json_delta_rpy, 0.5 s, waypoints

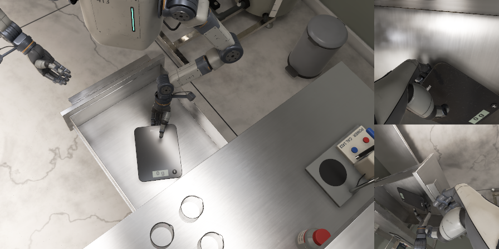R 158 -209 884, 33 94 0, 5 -2 -100, 44, tips 15 17 125, 21 76 125, 4 76 125, -13 77 122, -28 79 110. L 241 167 703, 84 -2 -54, 54 0 84, 55, tips 15 -11 124, 21 -81 125, 4 -81 125, -12 -83 121, -28 -85 109. Camera 783 216 2018, -41 3 -91, -13 99 9

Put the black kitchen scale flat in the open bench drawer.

{"right": {"thumb": {"thumb_x": 0.0, "thumb_y": -0.4, "thumb_z": -0.5}, "index": {"index_x": -0.1, "index_y": 0.6, "index_z": -0.5}, "middle": {"middle_x": 0.0, "middle_y": 0.2, "middle_z": 0.0}, "ring": {"ring_x": 0.0, "ring_y": 0.2, "ring_z": 0.0}, "little": {"little_x": 0.1, "little_y": 0.0, "little_z": 0.0}}, "left": {"position": {"x": -29.5, "y": 1.0, "z": 0.4}, "rotation": {"roll": 0.1, "pitch": 0.1, "yaw": 0.0}, "grip": 0.60, "thumb": {"thumb_x": 0.0, "thumb_y": 0.1, "thumb_z": 0.0}, "index": {"index_x": -0.4, "index_y": 0.7, "index_z": 0.0}, "middle": {"middle_x": 0.0, "middle_y": -5.2, "middle_z": 0.1}, "ring": {"ring_x": 0.3, "ring_y": 0.8, "ring_z": 0.1}}}
